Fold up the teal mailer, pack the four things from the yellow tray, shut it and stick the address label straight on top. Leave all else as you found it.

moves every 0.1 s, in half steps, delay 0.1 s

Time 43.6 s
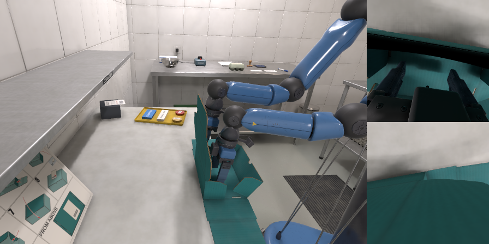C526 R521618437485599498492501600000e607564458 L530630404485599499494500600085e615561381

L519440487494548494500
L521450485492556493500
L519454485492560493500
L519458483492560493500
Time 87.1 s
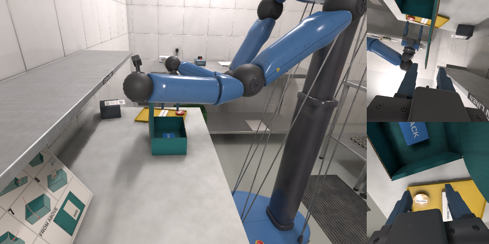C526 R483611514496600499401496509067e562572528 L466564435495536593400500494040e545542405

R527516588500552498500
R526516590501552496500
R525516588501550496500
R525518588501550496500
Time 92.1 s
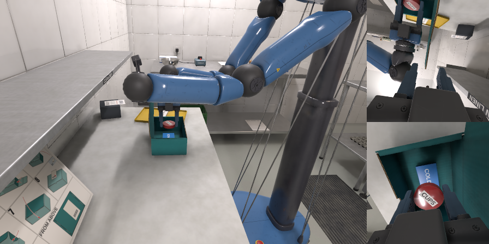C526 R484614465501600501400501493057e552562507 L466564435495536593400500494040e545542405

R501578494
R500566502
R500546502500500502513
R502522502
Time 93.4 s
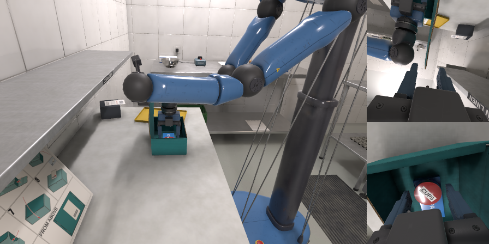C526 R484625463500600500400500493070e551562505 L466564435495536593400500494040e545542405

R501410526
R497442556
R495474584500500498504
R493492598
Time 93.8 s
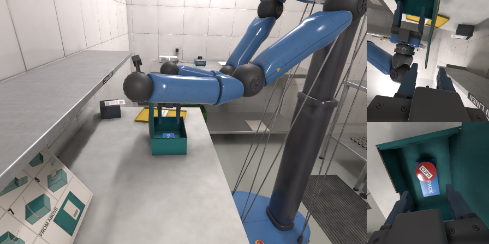C526 R483609472500600500400500493070e552563509 L466564435495536593400500494040e545542405

R493500600
R493502598
R495502596
R502506591502492500500
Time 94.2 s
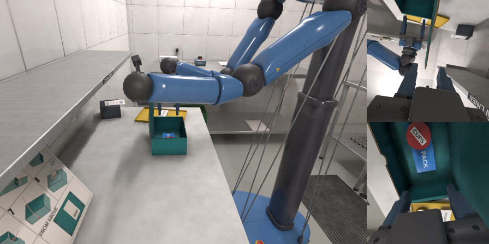C526 R482609494500600500400500493074e555568519 L466564435495536593400500494040e545542405

R507510584502482500500
R511512570500468500500
R516514559500454500500
R521518555502448500500
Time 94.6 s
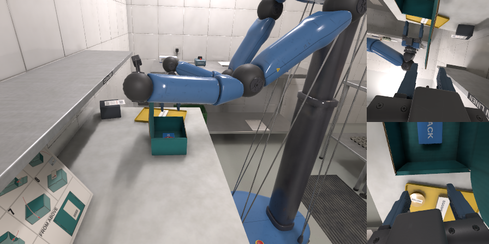C526 R483612511500600500403500474074e559571526 L466564435495536593400500494040e545542405

R523520553502448500500
R523518553500448500500
R523518553500448500500
R523520553500448500500
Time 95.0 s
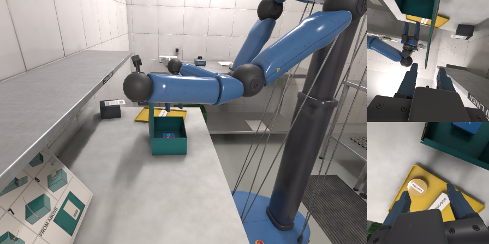C526 R488616523500600500421500438074e565574531 L466564435495536593400500494040e545542405

R522518549500452500500
R514510530500472500500
R505502509502490500500
R500500500502498500500
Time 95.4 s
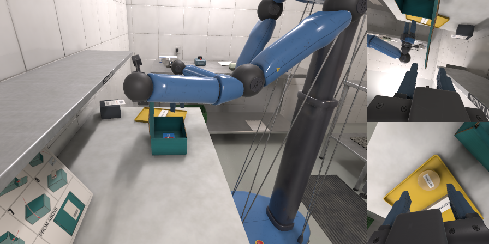C526 R492619532500600500441500419074e570576534 L466564435495536593400500494040e545542405

hold
R500504500500500500495
R502528500
R504554499
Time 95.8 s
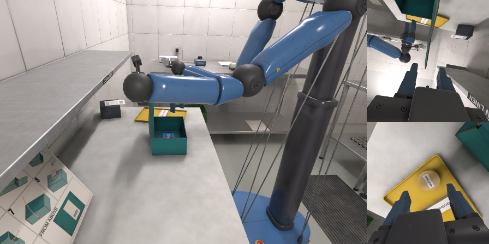C526 R492619532500600501442500419074e570576534 L466564435495536593400500494040e545542405

R502558498
R502548500
R502538500
R502528500
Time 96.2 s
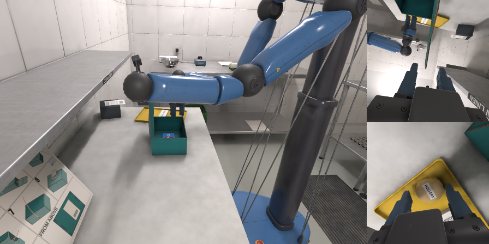C526 R492632531500600501442501419069e572576534 L466564435495536593400500494040e545542405

R500514500
R500502500
hold
R502500500500500500485
hold
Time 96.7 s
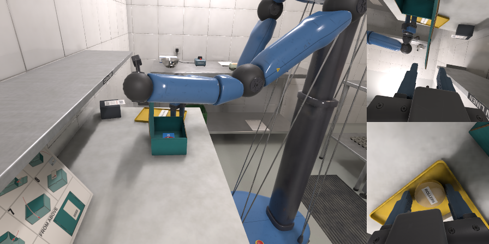C526 R492635531500600501442500419069e572577534 L466564435495536593400500494040e545542405

hold
R500498500
hold
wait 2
R497456494500504500500
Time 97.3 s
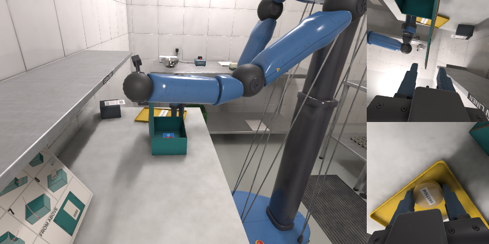C526 R492635531500600501442500419057e572577534 L466564435495536593400500494040e545542405

R494418487500508500500
R487428478500524500500
R482456467500544500500
R477470461500550500500
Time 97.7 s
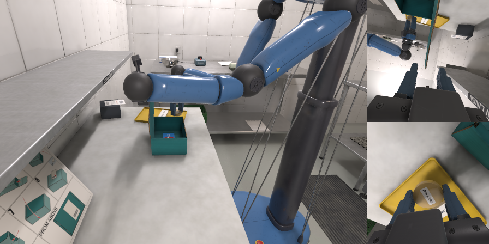C526 R491623529500600501434500425057e570576533 L466564435495536593400500494040e545542405

R475474458500552500500
R475474456498552500500
R475472456498550500500
R479474457500550500500
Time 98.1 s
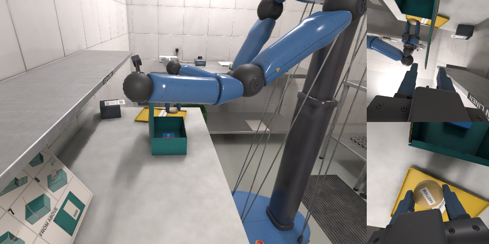C526 R486617519500600500410500456057e563573530 L466564435495536593400500494040e545542405

R482476451500550500500
R486480436500536500500
R493482416500520500500
R501488403
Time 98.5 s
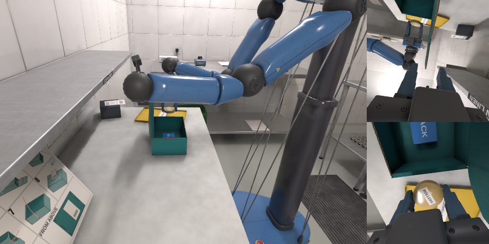C526 R481612508500600501401500489057e557570525 L466564435495536593400500494040e545542405

R505494398498502500500
R508518406
R506544424
R504572458
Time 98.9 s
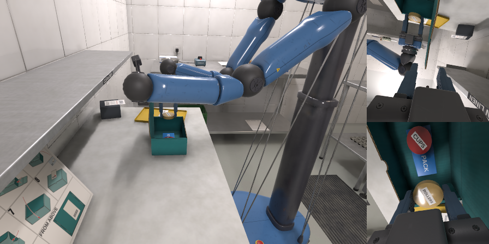C526 R482612486501600501400501493057e554567516 L466564435495536593400500494040e545542405

R502586488
R502574502
R499550504500500502513
R500524502
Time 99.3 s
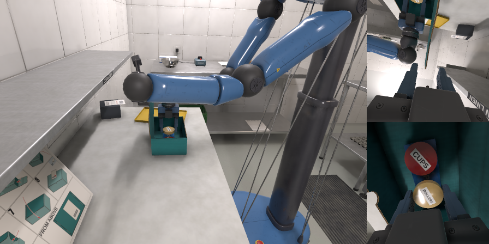C526 R483628481501600500400501493057e555566514 L466564435495536593400500494040e545542405

hold
R502500500
hold
hold
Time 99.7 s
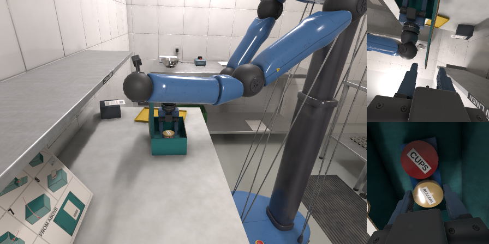C526 R483631481500600500400500493068e555567514 L466564435495536593400500494040e545542405

hold
hold
R500456500
R500414502
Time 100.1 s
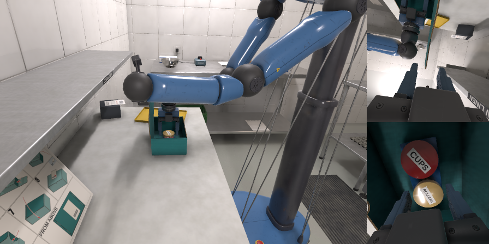C526 R483630481500600500400500493070e555567514 L466564435495536593400500494040e545542405

R499404510
R501412526500500498497
R497442556
R493474584
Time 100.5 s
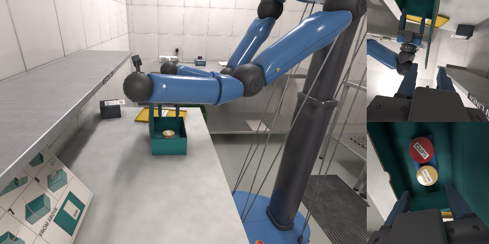C526 R482611485500600500400500492070e555567515 L466564435495536593400500494040e545542405

R493496598500500500500
R495504600500500500497
R493504598
R493506598502500500500
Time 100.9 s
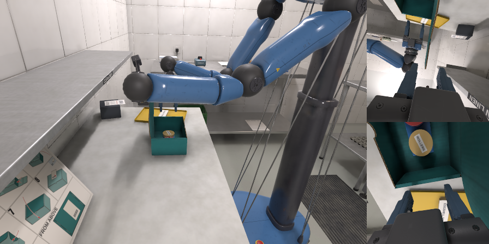C526 R481610506500600499400500492064e556569524 L466564435495536593400500494040e545542405

R491508598
R487512595502502500500
R480520592500510500500
R472526587500520500500
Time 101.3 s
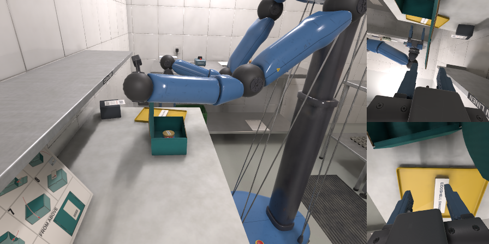C526 R478612528500600500400500494064e556570531 L466564435494536593400500494040e545542405

R463530584502528500500
R462530576502528500500
R476518545500516502500
R492506513
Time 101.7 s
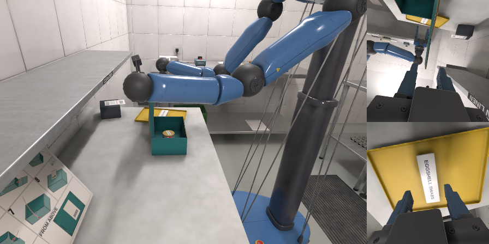C526 R471619545501600500401501513064e550566538 L466564435494536593400500494040e545542405

R500500500502502500500
hold
hold
R502530498
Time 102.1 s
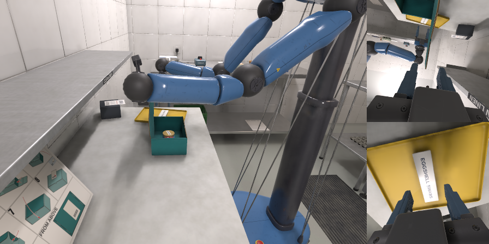C526 R470619546501600500401500514064e549566539 L466564435495536593400500494040e545542405

R504558499
R504560499
R502548498
R500536498
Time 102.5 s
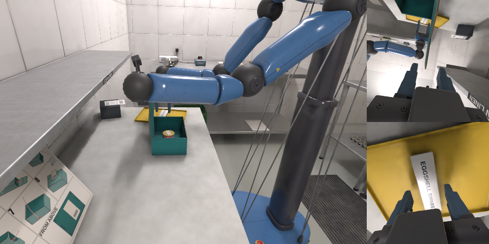C526 R471630545501600500401501514064e550566539 L466564435495536593400500494040e545542405

R500524500
R500512500
hold
hold
